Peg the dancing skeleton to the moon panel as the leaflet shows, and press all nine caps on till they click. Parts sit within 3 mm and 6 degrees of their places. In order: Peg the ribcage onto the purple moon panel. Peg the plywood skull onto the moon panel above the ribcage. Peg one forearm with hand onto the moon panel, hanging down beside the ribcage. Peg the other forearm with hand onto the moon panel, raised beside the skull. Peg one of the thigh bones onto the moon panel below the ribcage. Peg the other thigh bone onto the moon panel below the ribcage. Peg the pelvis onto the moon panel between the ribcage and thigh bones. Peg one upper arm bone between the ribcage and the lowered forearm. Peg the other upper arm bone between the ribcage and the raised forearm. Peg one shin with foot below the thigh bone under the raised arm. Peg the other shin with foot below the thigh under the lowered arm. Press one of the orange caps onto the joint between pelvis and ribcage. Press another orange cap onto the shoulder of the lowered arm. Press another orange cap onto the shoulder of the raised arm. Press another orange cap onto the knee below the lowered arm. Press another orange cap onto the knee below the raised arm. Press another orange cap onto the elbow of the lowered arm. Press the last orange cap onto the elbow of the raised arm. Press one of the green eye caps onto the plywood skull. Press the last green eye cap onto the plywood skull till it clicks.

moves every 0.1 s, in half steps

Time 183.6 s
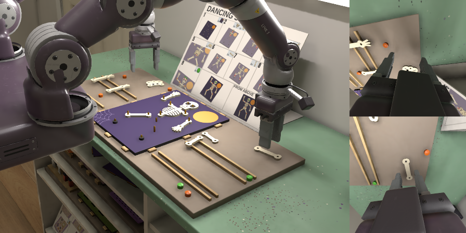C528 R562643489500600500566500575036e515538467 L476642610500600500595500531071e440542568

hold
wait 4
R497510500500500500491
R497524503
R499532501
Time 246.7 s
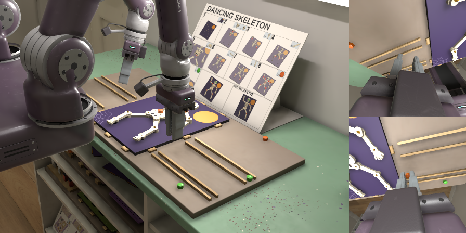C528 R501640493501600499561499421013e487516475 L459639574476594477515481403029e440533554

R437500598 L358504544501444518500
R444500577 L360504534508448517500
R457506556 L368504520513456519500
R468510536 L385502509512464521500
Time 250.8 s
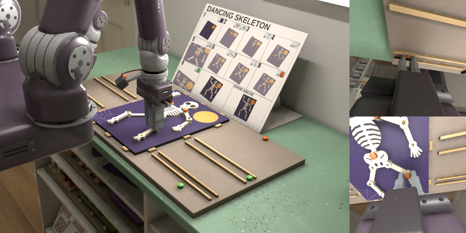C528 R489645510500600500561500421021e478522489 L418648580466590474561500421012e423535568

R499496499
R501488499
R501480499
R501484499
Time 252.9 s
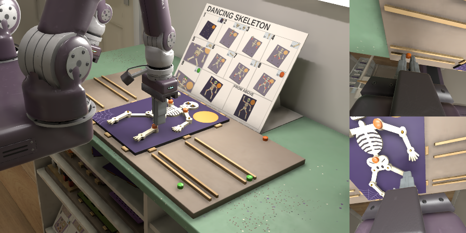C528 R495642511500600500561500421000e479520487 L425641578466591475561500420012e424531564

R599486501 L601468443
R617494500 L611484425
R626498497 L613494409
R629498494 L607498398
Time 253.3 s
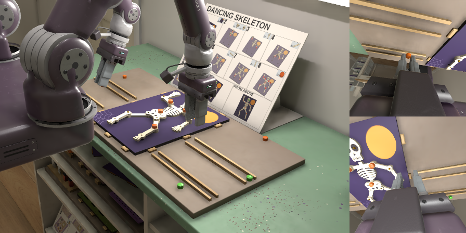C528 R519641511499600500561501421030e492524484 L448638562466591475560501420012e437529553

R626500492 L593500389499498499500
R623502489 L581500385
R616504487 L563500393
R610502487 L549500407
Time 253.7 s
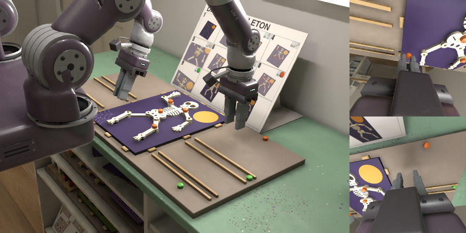C528 R545642509499600500561501421030e504533480 L465638539466591475561501420012e447529539

R596502490 L532506430
R581502491 L519510451
R559502492 L509508472
R542500495 L502502484
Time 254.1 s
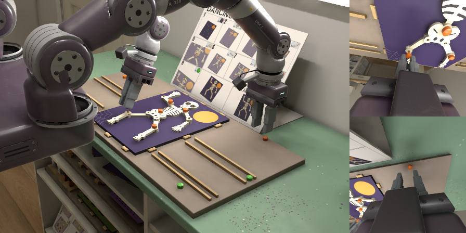C528 R561643507499600500561501421030e513544477 L469640530466591474561500421012e450531533

R523498497
R510498499
hold
hold
hold
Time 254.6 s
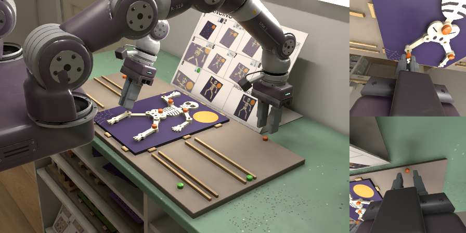C528 R563643507500600500561500421030e514546477 L469640530467591474561500421012e450531533

hold
hold
R494496503 L497500500
L496500501
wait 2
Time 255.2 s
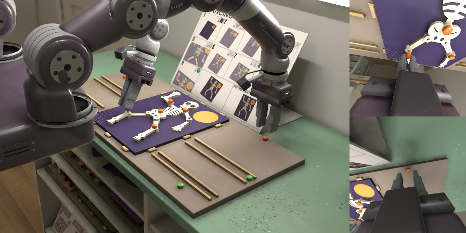C528 R563643508500600500561500421030e514546477 L469640530467591474561500421012e450531533

hold
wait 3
R499506499500500500496 L499502501501500496500
R499514499 L499506501504500493500
R499522499 L499508501504500493500
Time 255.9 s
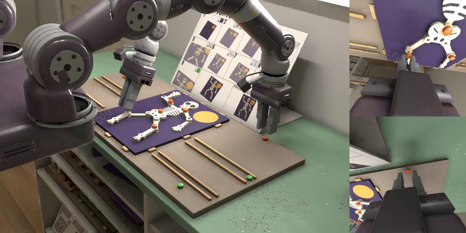C528 R563645507500600500561500421026e514547477 L469641530469592475561499421012e450530532

R499526499 L499508499
R497524500 L497510500
R499518501 L497512500
R497512500 L497512500
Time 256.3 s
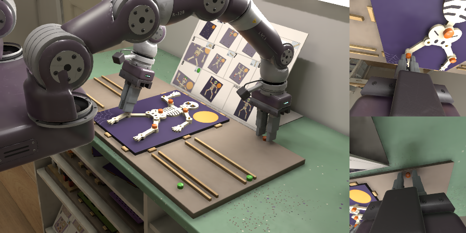C528 R563650507499600500561500421026e515551478 L469643530470592476561499421012e450531533

R497504500499500499474 L499514499
R500500500
hold
R500500500
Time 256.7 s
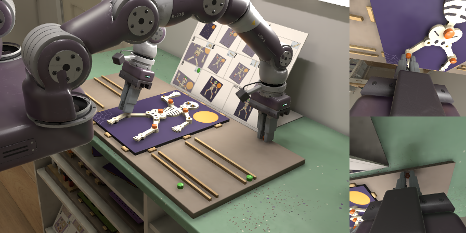C528 R563651507500600500561500421013e515552478 L469643530470592476561499421012e451532533

hold
hold
L499506499
L497500500500500500510
hold
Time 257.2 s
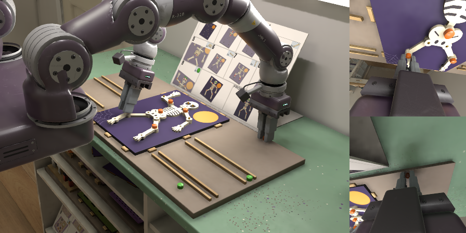C528 R563651507500600499561500421013e515552478 L469643530470592476561499421022e451532533

hold
L499498499
R497496500 L499496501
R494482500 L501486513501500496500
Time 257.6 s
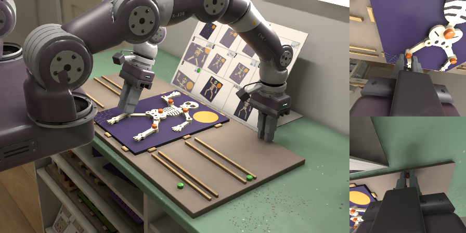C528 R563650507500600499561500421013e515551478 L469643531470592476561499421022e451532533

R487466504 L504474530504498490507
R459456512 L505474562506498483500
R429454522 L505482593509498480500
R401466533501500501500 L503490617510500485500
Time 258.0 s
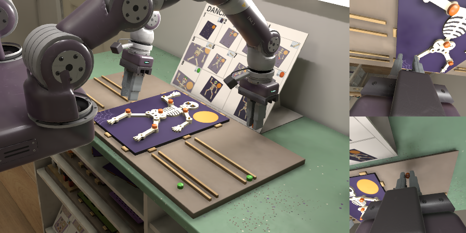C528 R553642511501600500561499421013e510541479 L470638546481596480562496421029e445527538

R384482541 L499498627510502493500
R376494542 L493504630507502499500
R376498540 L486504629506500500500
R386498535 L479506624506500497500
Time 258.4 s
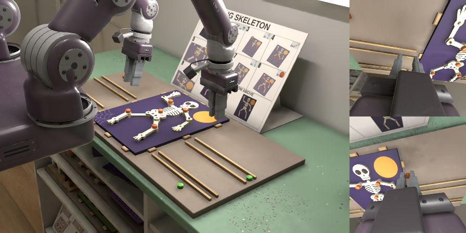C528 R528641519501600500561500421013e497531485 L468639573483597484561498421029e442531551

R401500530 L475508617504500493500
R423504525 L473508613507500490500
R445508518 L472508606510500487500
R469508511 L475506592511500486500
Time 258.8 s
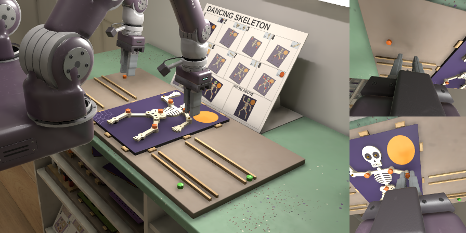C528 R513642524500600500561500421013e489528490 L463641597491599488561496421029e436536563

R484506504 L478504578514500486500
R493502499 L481502558516500487500
L485502539514500492500
L493500521511500494500
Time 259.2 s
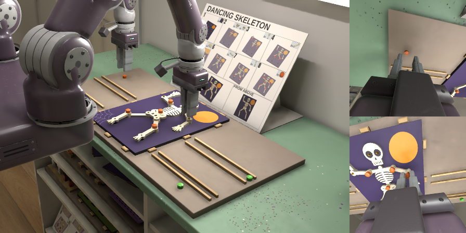C528 R512642524500600500561500421013e488528490 L459642608498600497561498421029e431537568

L497500508507500496500
L499498501
hold
L499498499501500499500
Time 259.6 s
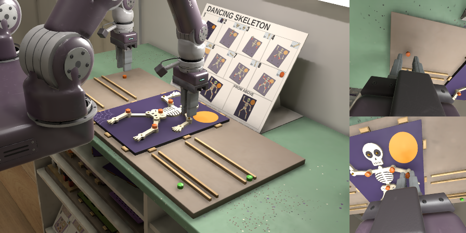C528 R512642524500600500561500421013e488528490 L459642609500600499561500421029e430537568

hold
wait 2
L500498497
R501500496 L501496496
L503496494
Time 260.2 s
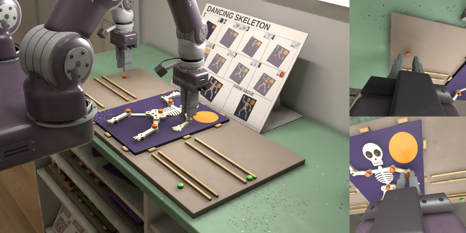C528 R512643524500600500561500421013e488528490 L459642609500600500561500421029e430536568

R501498496
hold
hold
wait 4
R499500499 L499506499500500500496
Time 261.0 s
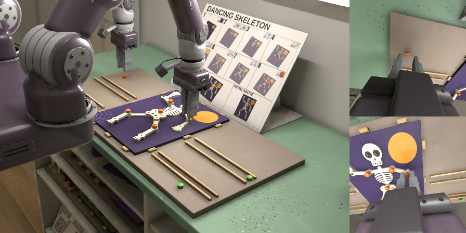C528 R512643524500600500561500421013e488528490 L459642609500600500561500421029e430536568

R499504499 L499514499
R500506497 L500522500
R500506497 L500526500
R500510497 L499524499
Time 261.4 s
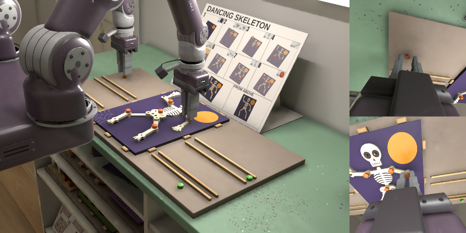C528 R513644524500600500561500421013e489529491 L459646609500600500561500421025e431540569

R499512499 L499518499
R499514499 L499510496
R499514499 L500504497501500501474
R500516497
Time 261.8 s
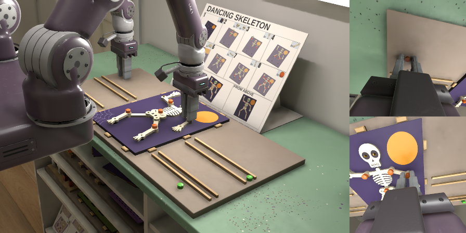C528 R512645524500600500561500421013e489530491 L459649609500600500561500421013e431542570

L501500499500500500500
hold
hold
hold
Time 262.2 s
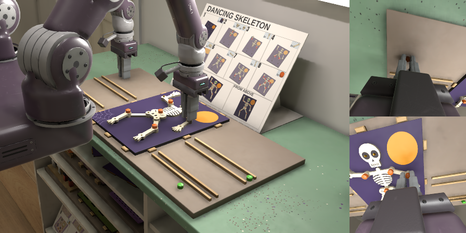C528 R512645524500600500561500421013e489531491 L459649609500600500561500421012e432542570

R500508497
R500502497500500500510
R500500497500500500509
L500500500
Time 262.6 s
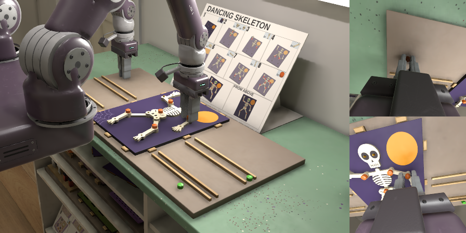C528 R513646524500600500561500421022e489531491 L459649609500600500561500421012e431542570

hold
R499494499 L499498499
R499486493 L501484496
R500476480500500500508 L504468490
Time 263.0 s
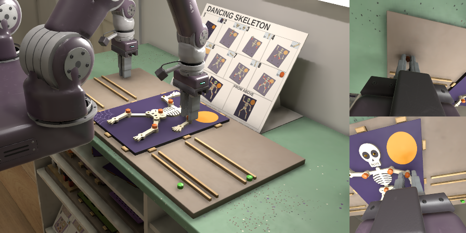C528 R513644523500600500561500421022e489529491 L460647609500600500561500421012e431541569

R501478449 L519456468
R502486419 L537456444
R503494394 L555466421
R503498380 L565478409
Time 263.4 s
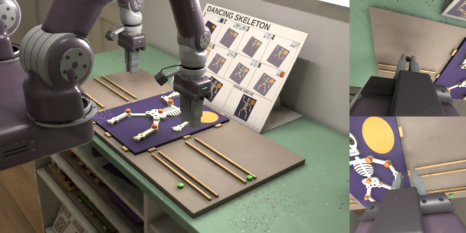C528 R513641505500600501561501421030e490523482 L468640596500600501561501421012e434534562

R500502371 L569490402
R497504366 L569496399
R489504360 L568500400
R485504358e526484427 L566500405e522502471
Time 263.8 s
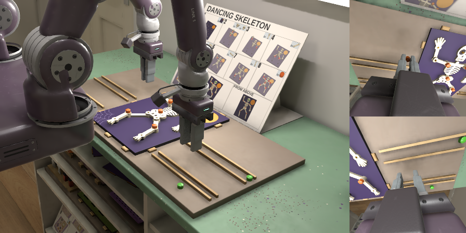C528 R513642477500600501561501421030e494518467 L483639575500600500561500421012e443531550

R479504367e523488427 L560500416
R475504382e514494428 L552500427
R474504408e505500439 L539506445500500500500
R478500435e495500452 L526510464e511508486
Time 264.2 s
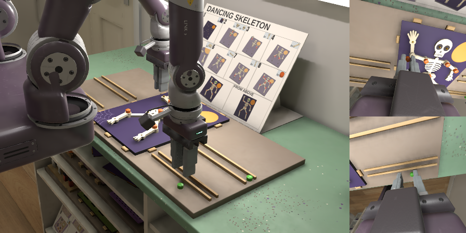C528 R508643454500600500561500421030e497516452 L493640561499600500561501421012e449533541

R485498462e493502470 L516510479e516504493
R492498483e492500483 L507506490e510502496
R497498494e497502497 Le501502499
Re496502499 Le500502500
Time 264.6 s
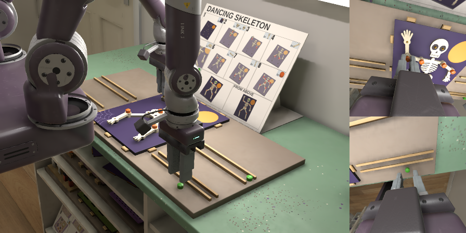C528 R507643451500600500561500421030e496516448 L495641559500600500561500421012e451534540

R499498499
hold
hold
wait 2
L496498501
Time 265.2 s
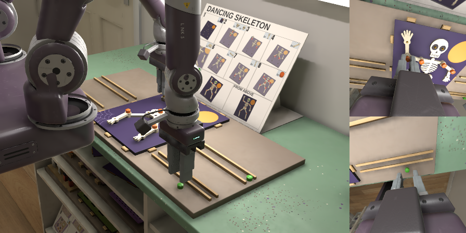C528 R507643451500600500561500421030e496516448 L495641559500600500561500421012e451534540

R496498501
L496500501
hold
hold
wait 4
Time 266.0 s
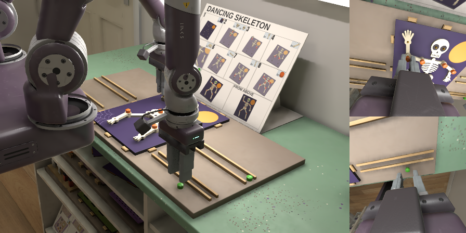C528 R507643451500600500561500421030e496516448 L495641560500600500561500421012e451534540

R499506501500500500496
R499516499 L499502499
R499522499 L499504499
R497526500 L499506499
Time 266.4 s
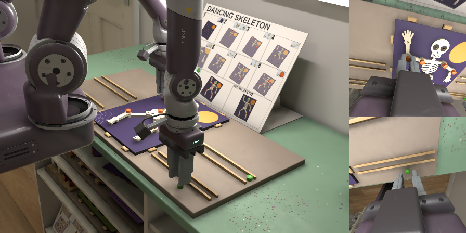C528 R507646451500600500561500421026e498519449 L495642560500600500561500421012e451535540

R497524500 L497510500
R497518500e524518505 L497512500
R500510500e518510504 L497514500
R500504500501500499474 L497516500
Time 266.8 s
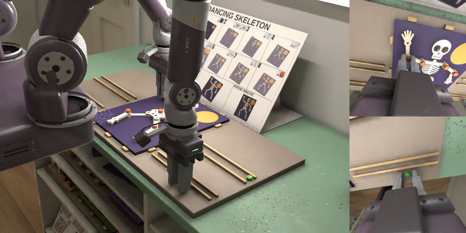C528 R507650451500600500561500421026e503523450 L495644560500600500561500421012e452535540

L497516500
hold
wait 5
R500498503
R501498504
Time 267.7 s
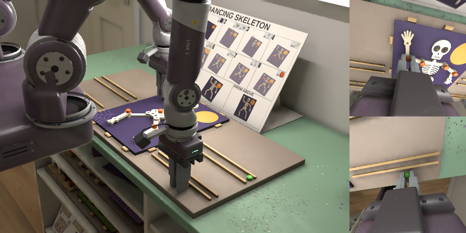C528 R506651451500600501561500421013e503523450 L495644560500600500561500421012e452536540

hold
hold
hold
L497508500
L496502499500500500510
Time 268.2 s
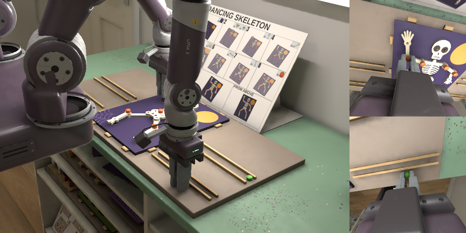C528 R507651451500600501561500421013e503523450 L495644560500600500561500421012e452536540

L496500499500500500507
L499494501
L499486501
L499480501
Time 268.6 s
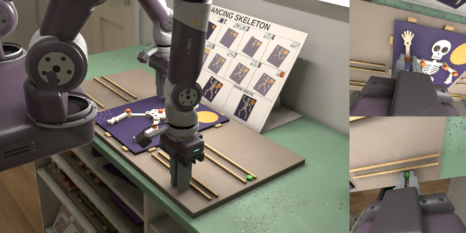C528 R507651451500600501561500421013e503523450 L495643560500600500561500421019e452535540

L499484501
L499492501500500500480
hold
hold
